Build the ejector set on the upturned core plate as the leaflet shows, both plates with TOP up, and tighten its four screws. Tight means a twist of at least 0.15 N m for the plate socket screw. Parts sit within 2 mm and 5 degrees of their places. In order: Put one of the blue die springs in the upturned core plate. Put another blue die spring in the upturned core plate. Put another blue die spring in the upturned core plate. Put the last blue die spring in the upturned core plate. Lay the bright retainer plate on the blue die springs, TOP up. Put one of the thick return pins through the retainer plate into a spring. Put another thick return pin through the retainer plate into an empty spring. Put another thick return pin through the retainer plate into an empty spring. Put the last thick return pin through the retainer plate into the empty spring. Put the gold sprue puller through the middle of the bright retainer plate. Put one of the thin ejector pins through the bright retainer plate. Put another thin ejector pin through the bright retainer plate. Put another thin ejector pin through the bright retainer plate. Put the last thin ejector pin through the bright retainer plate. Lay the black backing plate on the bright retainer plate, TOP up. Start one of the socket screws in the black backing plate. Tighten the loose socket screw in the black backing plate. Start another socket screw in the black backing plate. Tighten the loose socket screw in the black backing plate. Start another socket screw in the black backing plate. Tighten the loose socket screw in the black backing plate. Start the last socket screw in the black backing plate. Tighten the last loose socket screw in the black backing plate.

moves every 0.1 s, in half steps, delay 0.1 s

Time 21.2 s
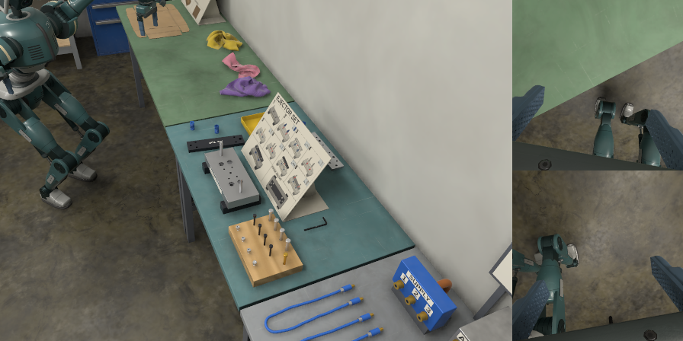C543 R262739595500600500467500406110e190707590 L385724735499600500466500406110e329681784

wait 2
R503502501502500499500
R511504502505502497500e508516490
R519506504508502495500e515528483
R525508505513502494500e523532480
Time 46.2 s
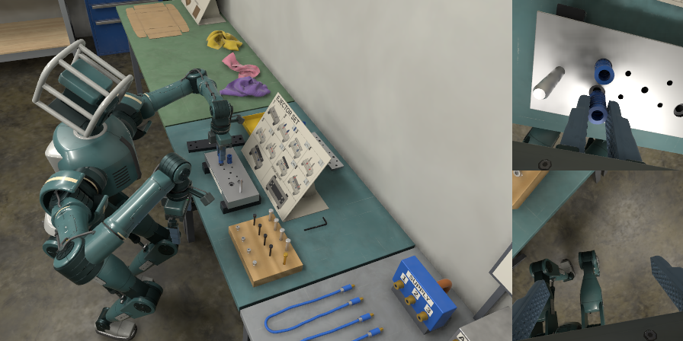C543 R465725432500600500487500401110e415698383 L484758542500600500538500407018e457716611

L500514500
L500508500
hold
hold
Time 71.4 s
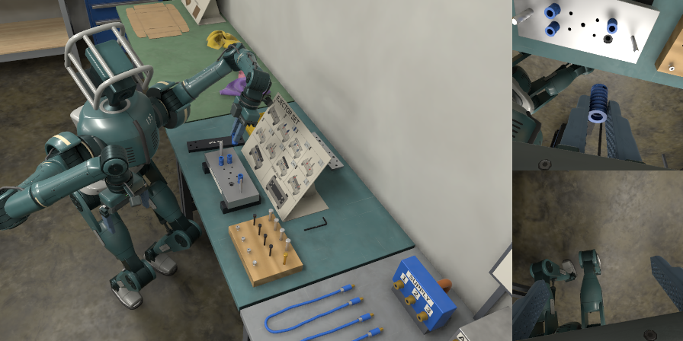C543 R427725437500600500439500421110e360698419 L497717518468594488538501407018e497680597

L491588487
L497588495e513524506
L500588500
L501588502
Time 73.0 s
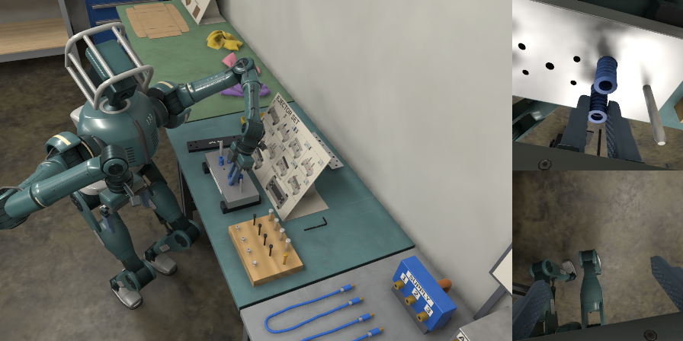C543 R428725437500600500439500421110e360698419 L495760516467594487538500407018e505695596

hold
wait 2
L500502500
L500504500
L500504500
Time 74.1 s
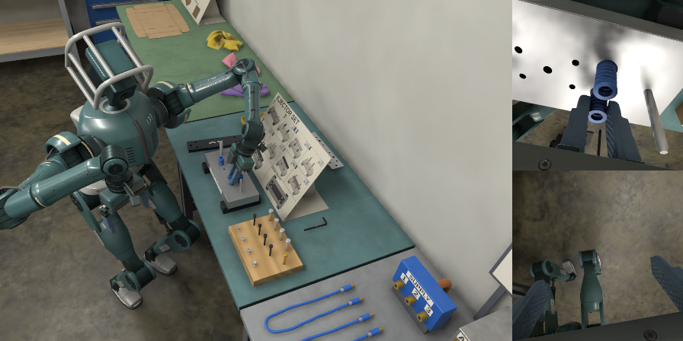C543 R428725437500600500439500421110e360698419 L495761516467593487538501407024e506695596

hold
L500496500
L500472500
L500444500
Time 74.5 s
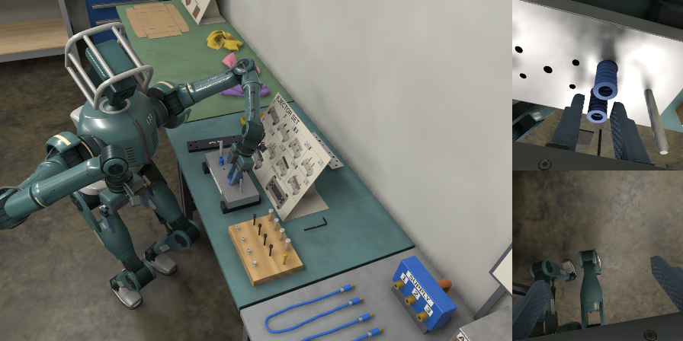C543 R428725437500600500439500421110e360698419 L495761516467593487538501407029e505695596

L500424500
L500414500e484468501
L500412500e483464499
L497412499e483468496
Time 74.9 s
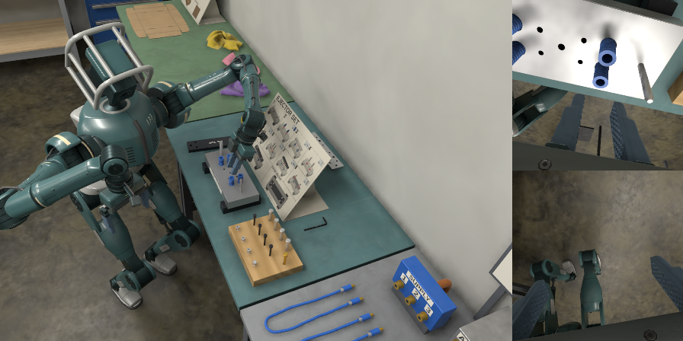C543 R428725437500600500439500421110e360698419 L495746516467594487538501408029e503690597

L500410500e484470494
L501412502e485472491
L502412503e485472491
L508416509500500500540e484474494
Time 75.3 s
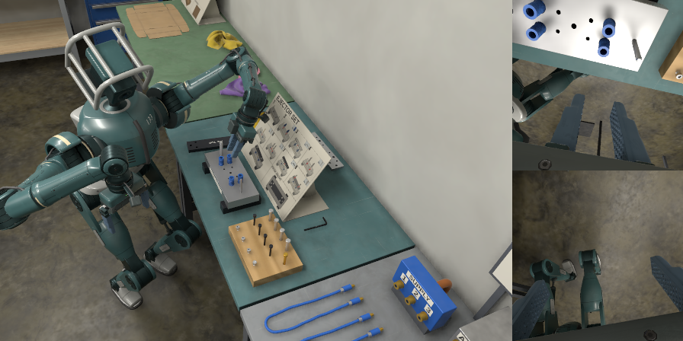C543 R428725437500600500439500421110e360698419 L495726516467594487538501407029e499683596

L522428519500492500540
L534442530499484503540
L545460540498474504540
L552478547498468504540
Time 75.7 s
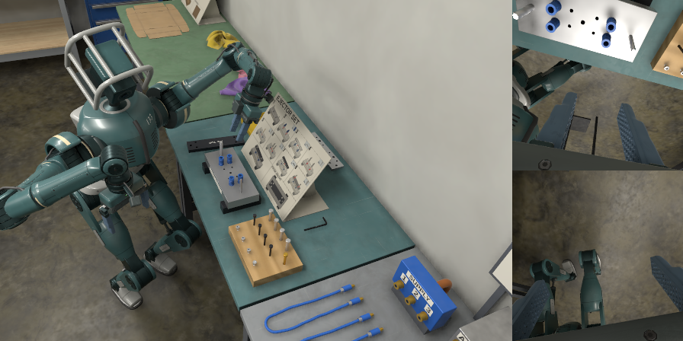C543 R427725437500600500439500421110e360698419 L499710520467593485543501410050e497680597

L558492553496464505540
L566500557496464505540e497520550
L570502560498464504500e493518545
L568502561498464504500e496522541
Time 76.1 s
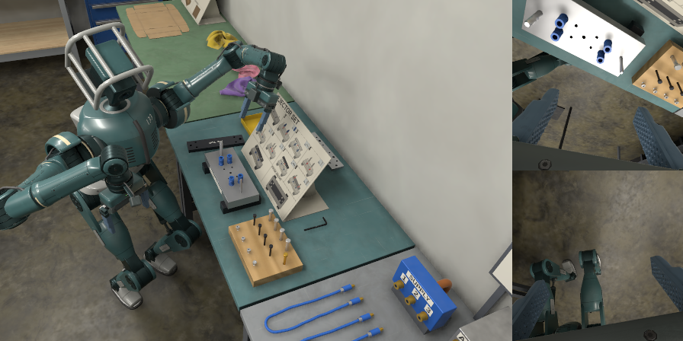C543 R428725437500600500439500421110e360698419 L514707533470591473568500427090e496685610

L567500559495464503500e496524538
L570502560495462503500e497522535
L570502560497464502500e495520529
L568502561497464502500
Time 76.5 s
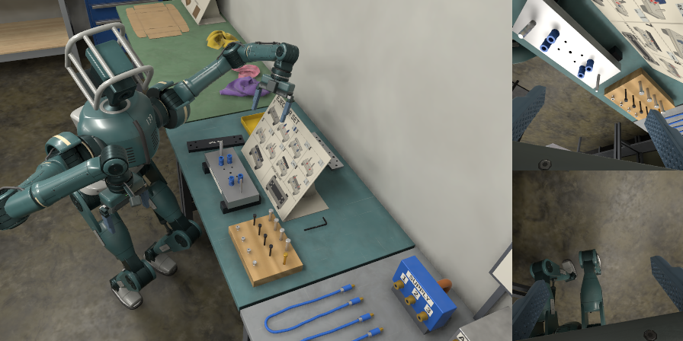C543 R428725437500600500439500421110e360698419 L527707544475590463584501445108e495689616

L570502560495464503500
L571500561494464502500
L572502563496464500500
L571502561496464500500
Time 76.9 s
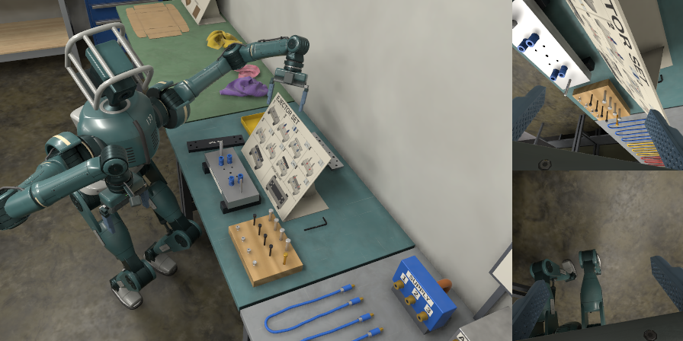C543 R428725437500600500439500421110e360698419 L543708558485588454595501470108e495693620

L570502560496464500500
L571500561494462499500
L571500561494464499500
L571502561494464499500
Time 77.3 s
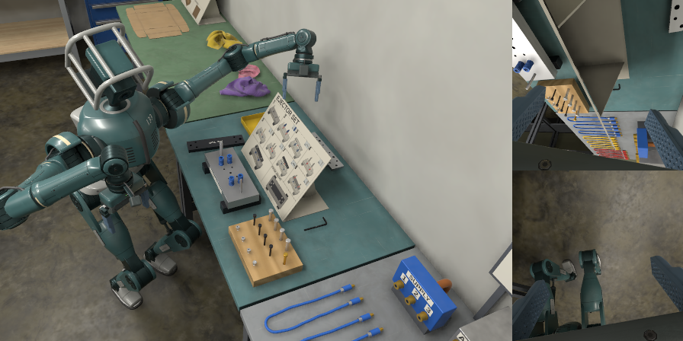C543 R428725437500600500439500421110e360698419 L558708572498586448600501498108e495695621

L572504560494464499500
L569508558496464498500
L559520550496464498500
L552532543496466498500
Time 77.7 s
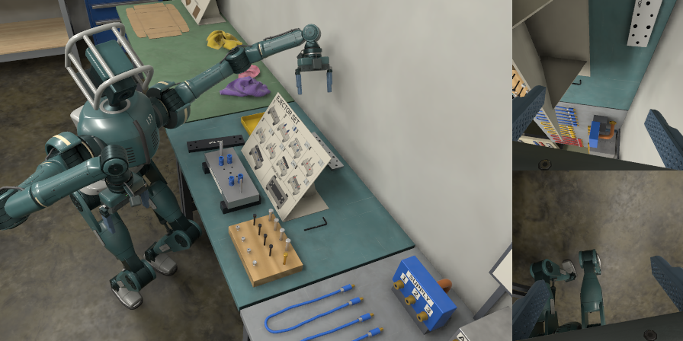C543 R428725437500600500439500421110e360698419 L575710587515583446596501528108e498696617

L539554534496480498500
L528572525499494498500
L516584514
L505588504
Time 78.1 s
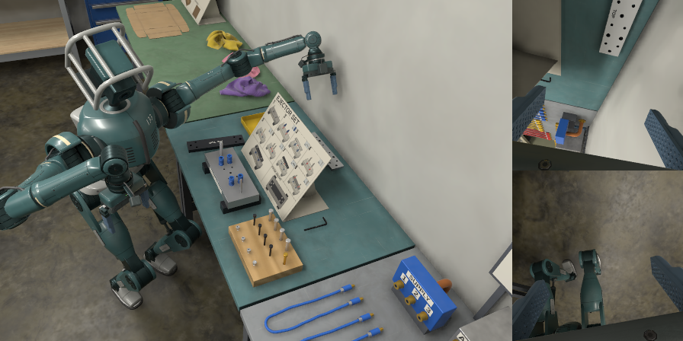C543 R427725437500600500439500421110e360698419 L582720593522582447592501540108e499701619

L500588500
L500588500
L500588500
L500586500
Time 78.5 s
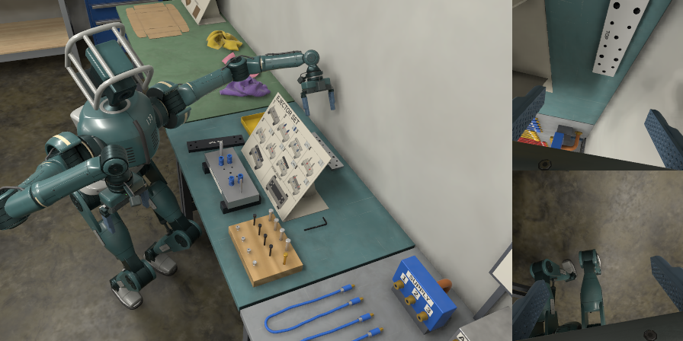C543 R428725437500600500439500421110e360698419 L582740593522582447592501540108e497710627

L500578500
L500562500
L498534501
L500510500
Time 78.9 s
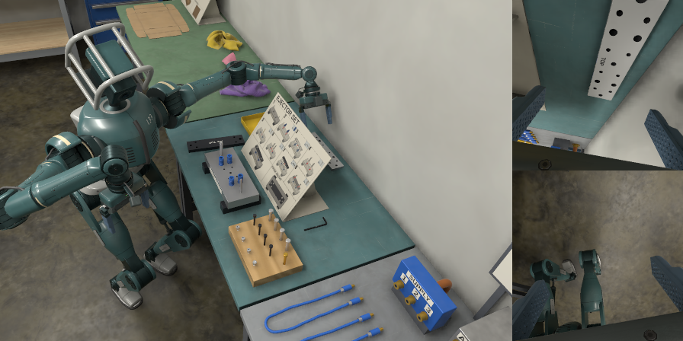C543 R428725437500600500439500421110e360698419 L582757594522582447592501540108e496717630

L500500500500498500500
hold
hold
L505520490
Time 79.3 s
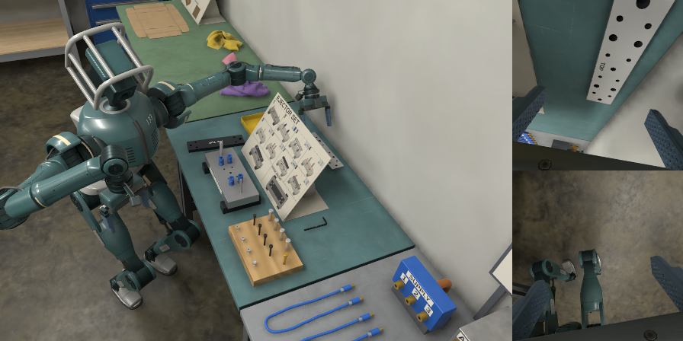C543 R428725437500600500439500421110e360698419 L582758593523582447591501541108e495717631

L509540477
L510550472
L512552471
L512554471
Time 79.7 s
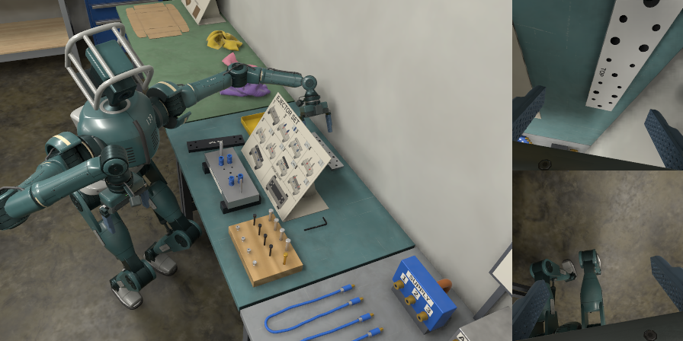C543 R428725437500600500439500421110e360698419 L584765590523582447591501541108e497718629

L511554474
L507544481
L503534491
L502530496
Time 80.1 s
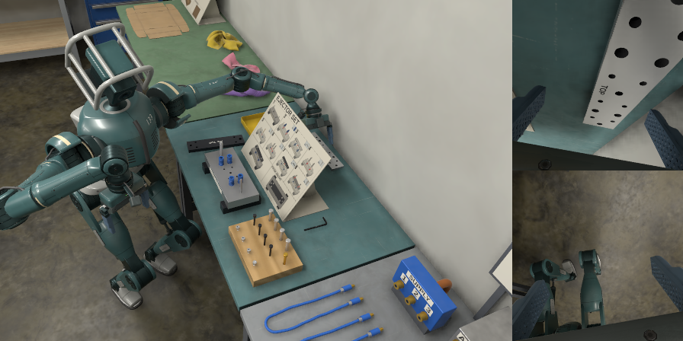C543 R428725437500600500439500421110e360698419 L586776584522582447591501540108e500721624

L500528500
L500516500
hold
hold
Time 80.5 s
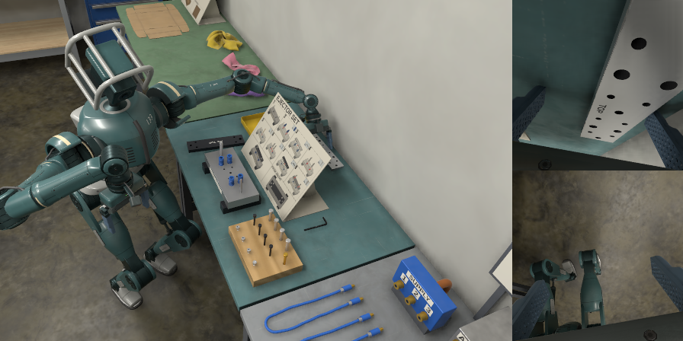C543 R428725437500600500439500421110e360698419 L586782584523582447591501541108e501722623

L500500500500500500460
L500500500500500500460
L500500500500500500460
L497500499500500500460
L495500496501500502460
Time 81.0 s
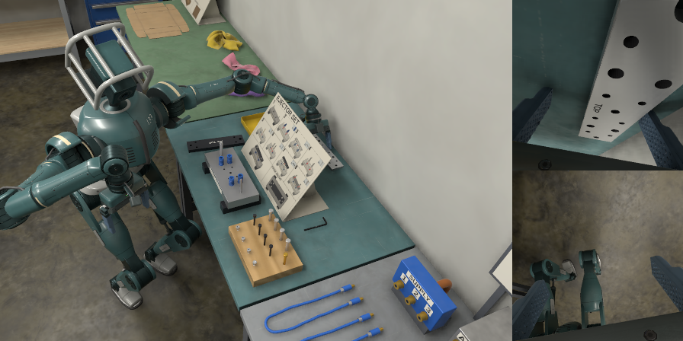C543 R428725437500600500439500421110e360698419 L587782584523582447591500541090e501722623

L495500496501502502460
L495500496500502500460
L496500498498500501460
L496500498499500503490
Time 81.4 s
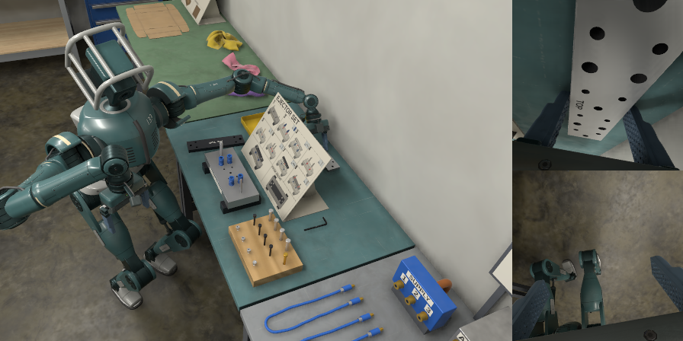C543 R428725437500600500439500421110e360698419 L587782584523582448591500541058e501722623

L499500498501500502490
L499500498500500500490
hold
L499500498
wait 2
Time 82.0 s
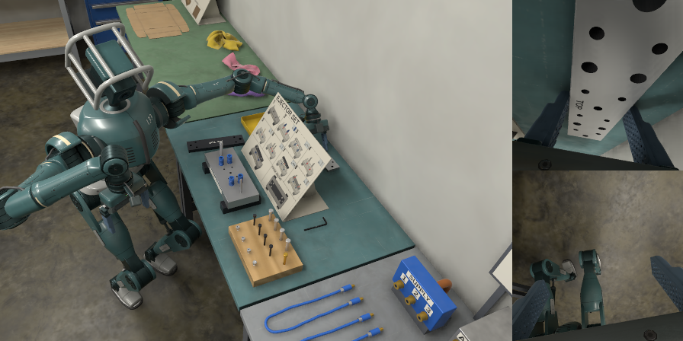C543 R428725437500600500439500421110e360698419 L586782584523582448591500541058e501722624

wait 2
L499472498
L499442498
L502410496497500499500
L499390498
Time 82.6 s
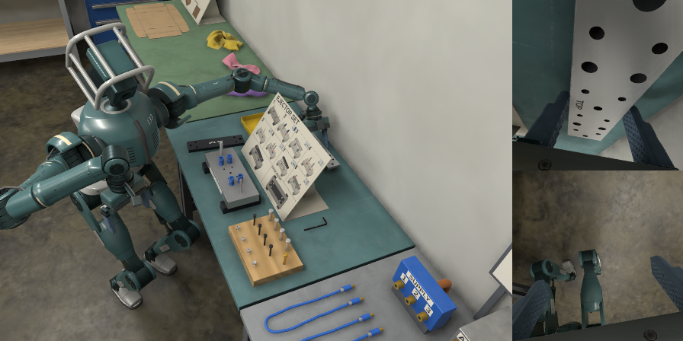C543 R428725437500600500439500421110e360698419 L586773584522583449591501541058e500720624

L500390500
L500396500
L501398497e505466490
L501398497e505464485
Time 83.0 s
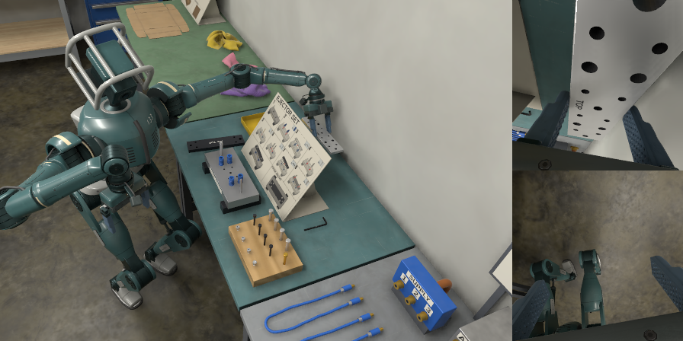C543 R428725437500600500439500421110e360698419 L586756584522583449591501541058e500716624

L501398497e504462481
L498398497
L496398493
L490400492
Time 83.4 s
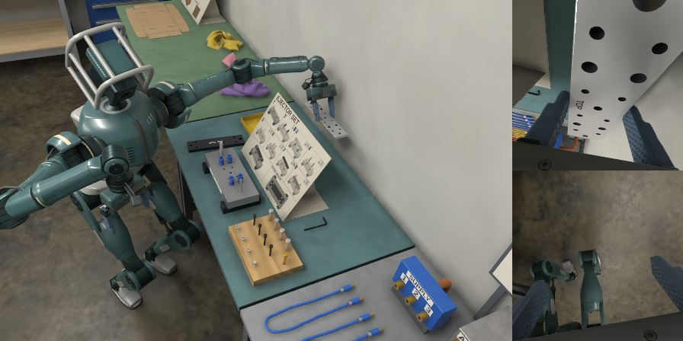C543 R428725437500600500439500421110e360698419 L586736584522583449591501541058e501708620

L481406486
L470410479498504497500
L453418468499512498500
L441428460499522498500
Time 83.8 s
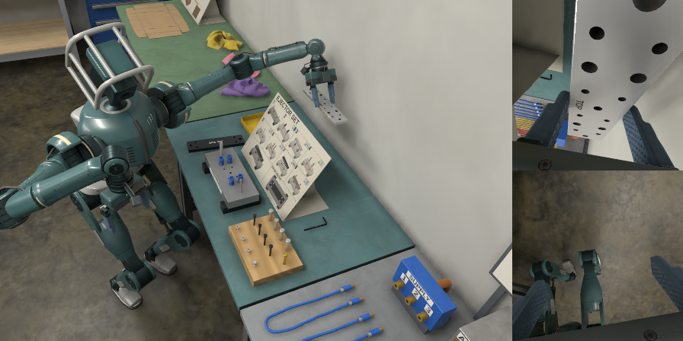C543 R428725437500600500439500421110e360698419 L580716579520583448593501537058e500700617

L426442452497530499500e484486515
L415454446497534499500e482494524
L408468443499534498500e484502527
L407476441497532499500e487508525
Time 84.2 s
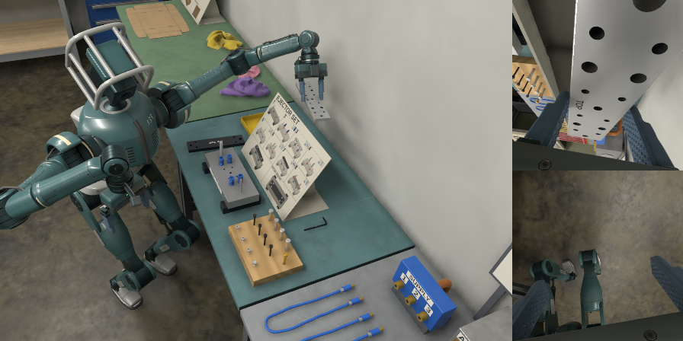C543 R428725437500600500439500421110e360698419 L565708569510583444598500518058e498698620

L404482441498532501500e489508519
L404482441498532501500e492504513
L405482442498530501500e495502508
L405482442497530499500e498500504
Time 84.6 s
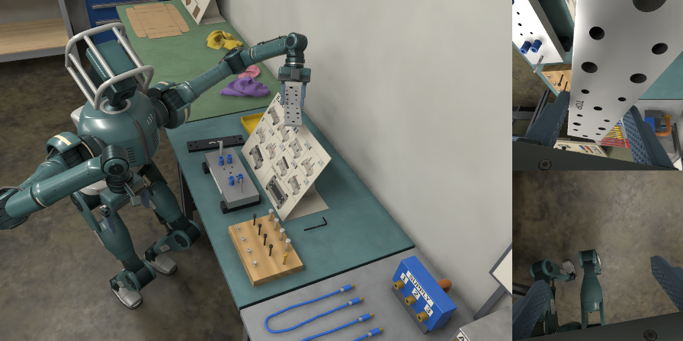C543 R428725437500600500439500421110e360698419 L545706556496582444600501494058e496700624

L405484442497532499500e499494498
L405484442498532501500e500490493
L404484441498532501500e503486486
L407484441498532501500e504484481
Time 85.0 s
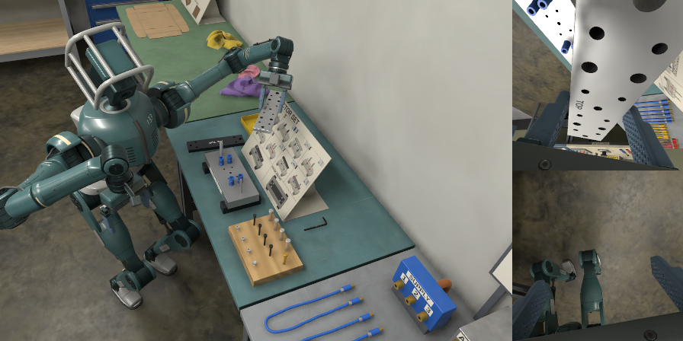C543 R428725437500600500439500421110e360698419 L522704542481582446595501468058e496698623

L408490443498532501500e506482477
L412500445498534501500e508484476
L418514451498534501500e509490477
L431530459498530501500e510498482
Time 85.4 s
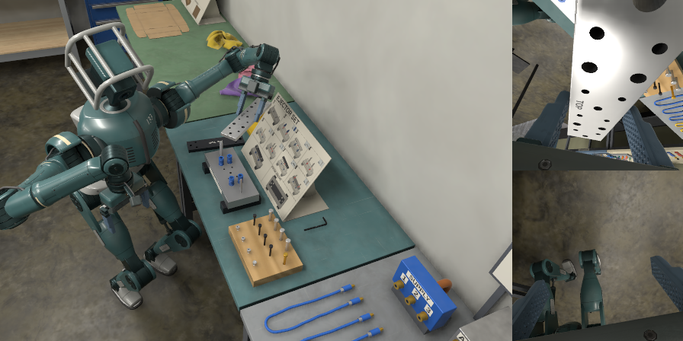C543 R428725437500600500439500421110e360698419 L503705530469582453584501445058e497695618

L448548467498520501500e507510493
L462562475e505518504
L475572483e505526511
L486576490e504528514
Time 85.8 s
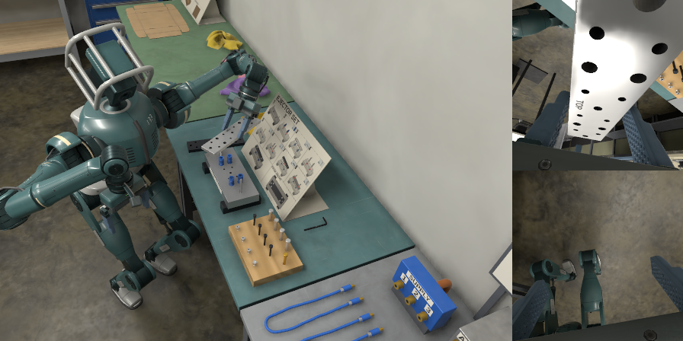C543 R428725437500600500439500421110e360698419 L494717524465583456578500438058e499697617

L497568495e503526515
L502552499e502522511
L501526502e502514506
Le499504506
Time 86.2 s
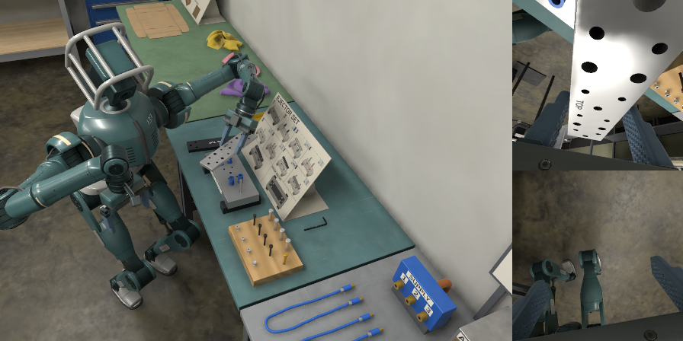C543 R428725437500600500439500421110e360698419 L493732523464582456578501438058e499702619

hold
hold
hold
B501498502
L500494500498500501500 B502496504
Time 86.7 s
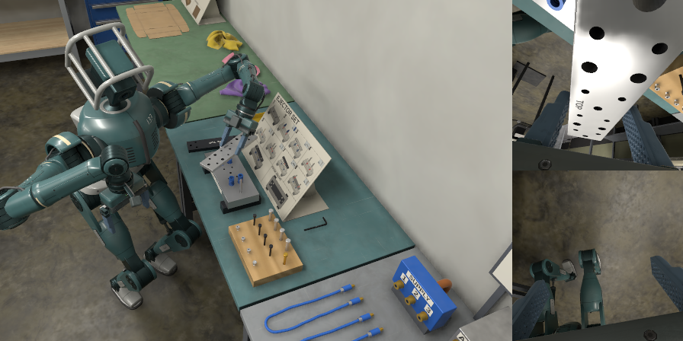C543 R428725437500600500439500421110e360698419 L493732523464582456579501438058e499703620

L500494500 B503494506
B504492508
B505490511
B506487514
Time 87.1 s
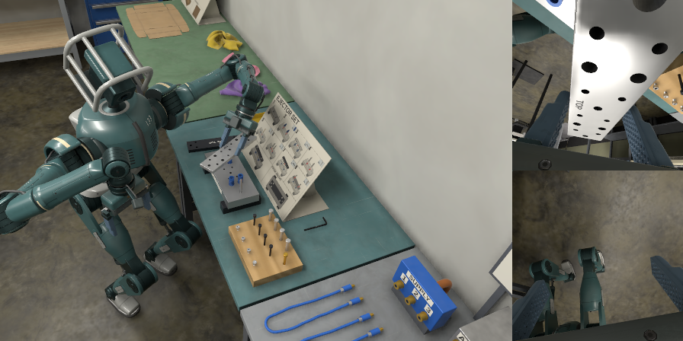C543 R429725434500600500441500420110e361698416 L493732522465582455580501440058e498703619

B507484517
B509482519
B510481521
B511479523
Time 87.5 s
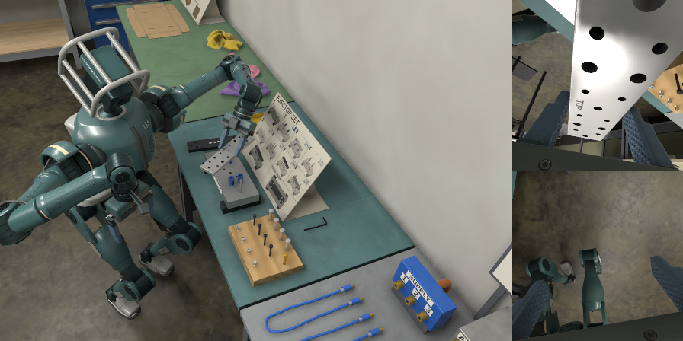C543 R434725429500600500445500417110e366698408 L492732520468582453583501444058e492703617

B512476526
B512474528
B513473530
B515471531
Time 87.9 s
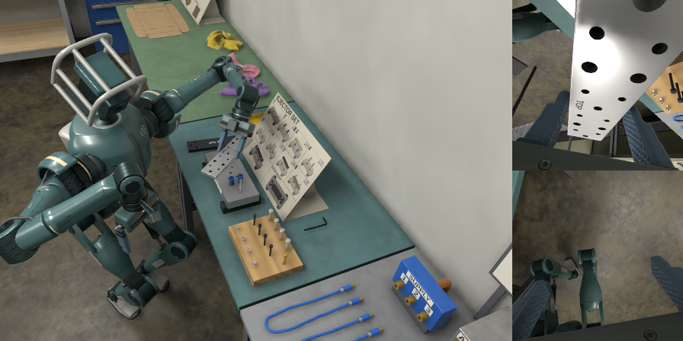C543 R441725421500600500452500412110e375698395 L491732517471582450587501451058e484703614

B516469533
B516468534
B517467536
B518466538
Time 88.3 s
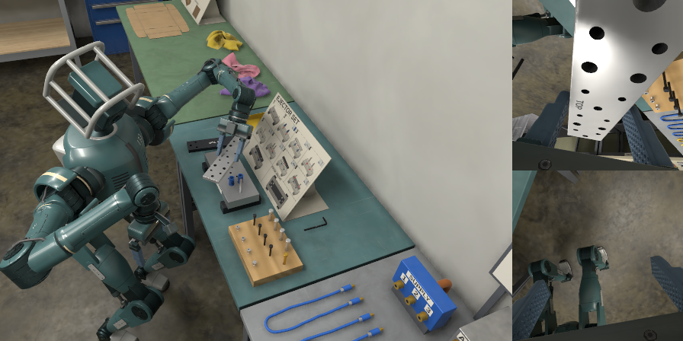C543 R450725412500600500461500408110e387698380 L491732512477582448592501460058e474703608

B518464539
B519463540
B519463540
B519463541
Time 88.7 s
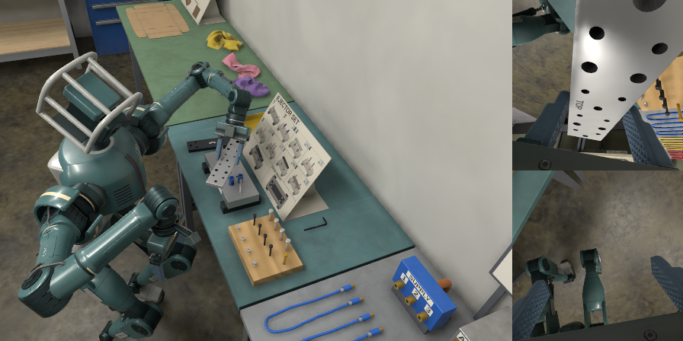C543 R463725402500600500473500404110e404698363 L492732507483582445596501472058e463703600

B520462542
B521460543
B521460543
B520460543
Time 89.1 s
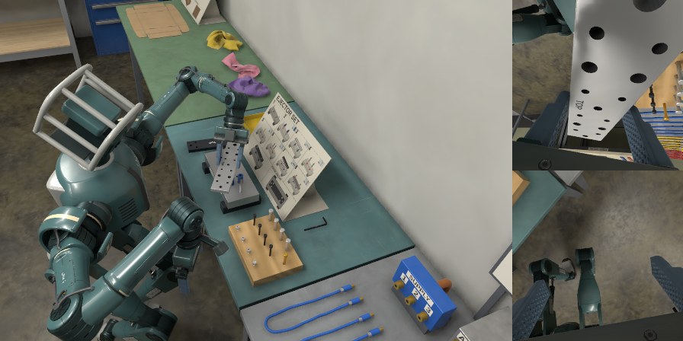C543 R478725394500600500485500401110e424698348 L493732501490582443599501484058e453703591

B520461542
B520462542
B520462542
B520462542
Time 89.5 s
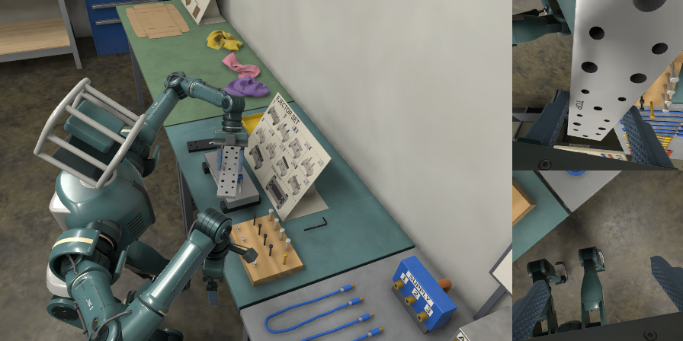C543 R494725388500600500498500400110e447698335 L495732496498582443600501497058e443703579

B519462541
B519463540
B518464538
B518466537
